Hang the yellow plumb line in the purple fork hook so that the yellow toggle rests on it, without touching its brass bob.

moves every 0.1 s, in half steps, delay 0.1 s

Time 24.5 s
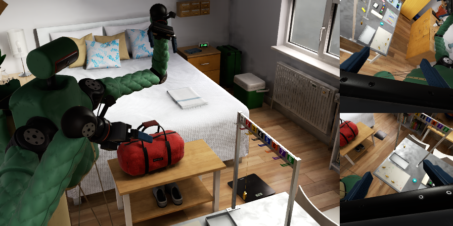C527 R470636471552561559585468458111e376701394 L490618638512558420416463461110e473691750

R496498501 L496498501
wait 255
R515502514501504502495
R535508533500510506487
R558514551499514509500
R575518565499518511491
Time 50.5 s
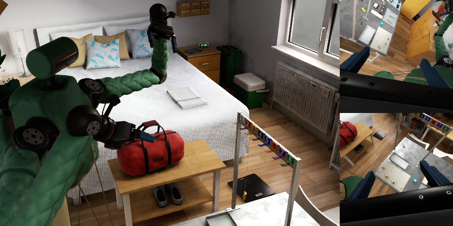C527 R473637474553562557584470455098e381699394 L489618638512558420416463461110e473691750

R581520571500520513500
R581522573500522513491
R578522570500522513500
R576522571500520513491
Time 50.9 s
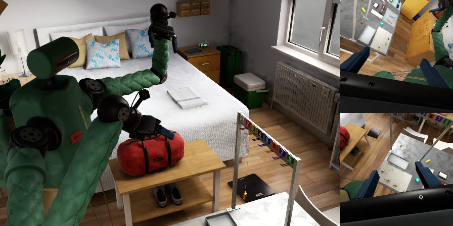C527 R491642488554568549579478443080e402696398 L490618638511558420416463461110e474691750

R575520567499520511500
R580522567499522511491
R580524567498522513500
R580524567500520513491
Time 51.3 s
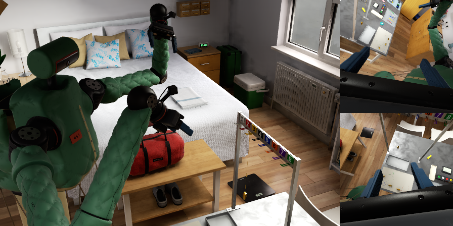C527 R509648503554574540571485432062e425693408 L490618639512558420416463461110e473691750

R581524567500520513500
R578526564500520513491e593498570
R578526564500522513500
R580528563499522511495
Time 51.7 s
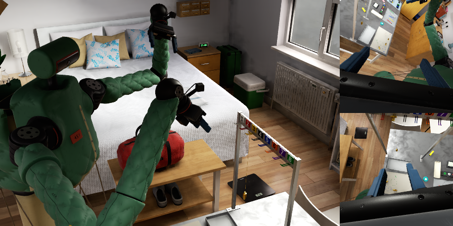C527 R527654518551580532562491422044e445690420 L490618639511558420416463461110e473690750

R580528561499522511500
R580530561500520513500
R582534561500520513500
R580534557500520513500
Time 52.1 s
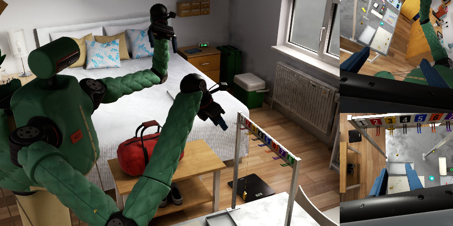C527 R545660532548585524550496413039e461688435 L490618639511558420416463461110e473690750

R569530546499518511500
R557528535500516508500
R542524520499512504500
R529518512499508504500
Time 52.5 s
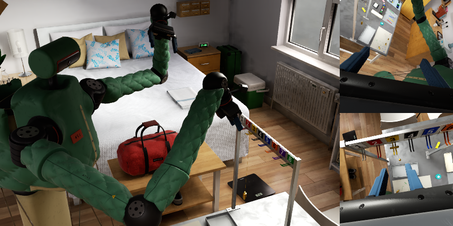C527 R561668543543589517538499407039e472686449 L490618639511558420416463461110e474690750

R514508504501504502500
R502500499 L497496497
hold
hold
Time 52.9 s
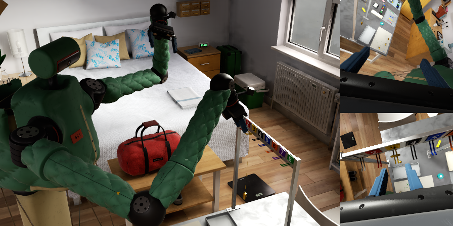C527 R565671545541590515534500406039e474686452 L490618639512558420416463461110e474690750

hold
hold
R495496497
R494494495
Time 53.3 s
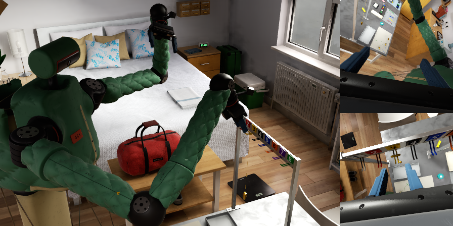C527 R565671545542590515534500406039e474686452 L490618639512558420416463461110e474690750

R494494495
hold
hold
hold
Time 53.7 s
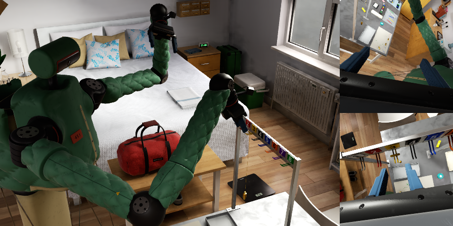C527 R565670544542590515534500406039e474686452 L490618639511558420416463461110e474690749

hold
hold
hold
hold
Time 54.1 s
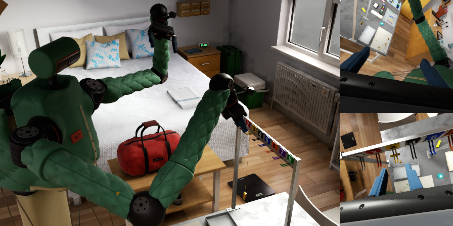C527 R565671544542590515534500406039e474686452 L490618639511558420416463461110e474690749

hold
hold
hold
hold
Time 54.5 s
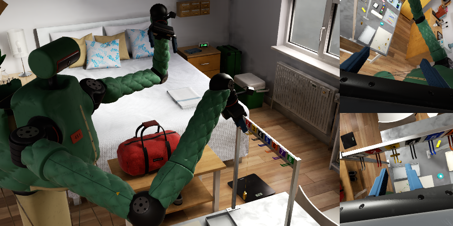C527 R565670544542590515534500406039e474686452 L490618639511558420416463461110e474690749

hold
hold
hold
hold
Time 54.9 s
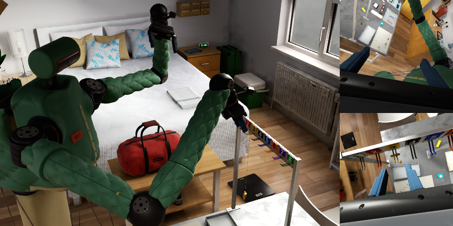C527 R565671544542590515534500406039e474686452 L490618639511558420416463461110e474690749

hold
hold
hold
hold
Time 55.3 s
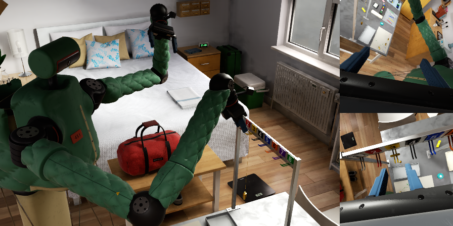C527 R565671544542590515534500406039e474686452 L490618639511558420416463461110e474690749

hold
hold
hold
hold
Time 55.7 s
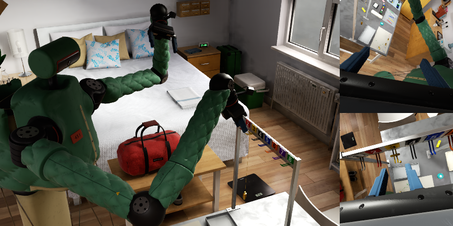C527 R565671544542590515534500406039e474686452 L490618639511558420416463461110e474690749

hold
hold
hold
hold
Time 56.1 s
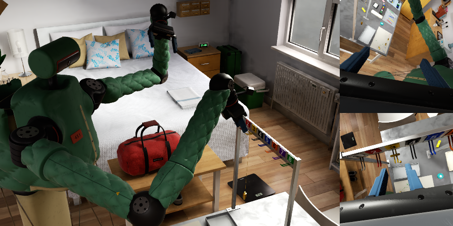C527 R565671544542590515534500406039e474686452 L490618639511558420416463461110e474690749

hold
hold
hold
hold
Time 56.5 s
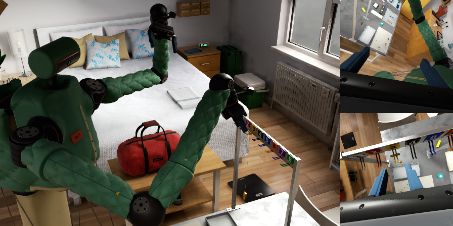C527 R565671544542590515534500406039e474686452 L490618639511558420416463461110e474690749

hold
hold
hold
hold
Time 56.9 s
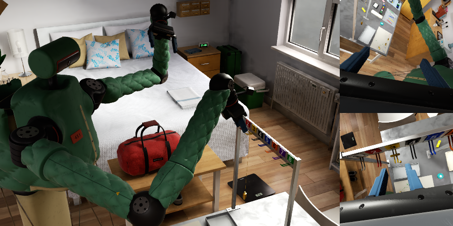C527 R565671544542590515534500406039e474686452 L490618639511558420416463461110e474690749

hold
hold
hold
hold
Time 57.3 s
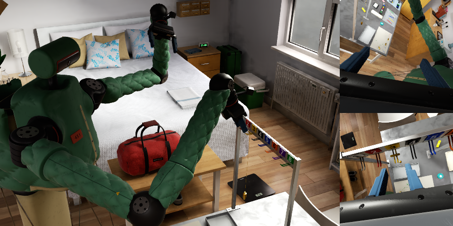C527 R565671544542590515534500406039e474686452 L490618639511558420416463461110e474690749

hold
hold
hold
hold
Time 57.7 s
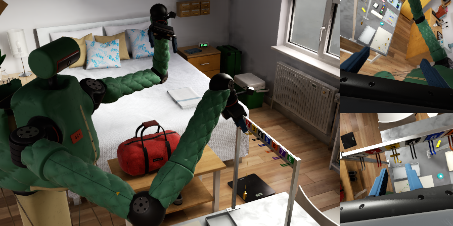C527 R565671544542590515534500406039e474686452 L490618639511558420416463461110e474690749

hold
hold
hold
hold
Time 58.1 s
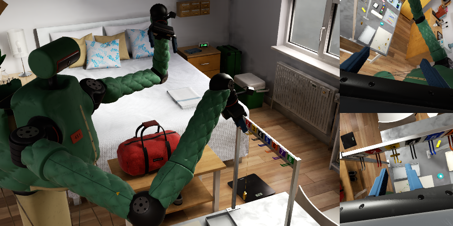C527 R565671544542590515534500406039e474686452 L490618639511558420416463461110e474690749

hold
hold
hold
hold
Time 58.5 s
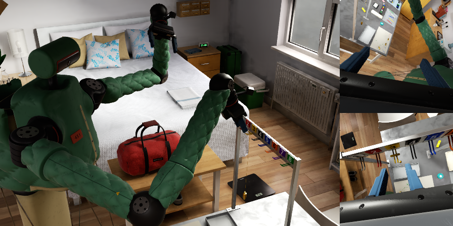C527 R565671544542590515534500406039e474686452 L490618639511558420416463461110e474690749

hold
hold
hold
hold
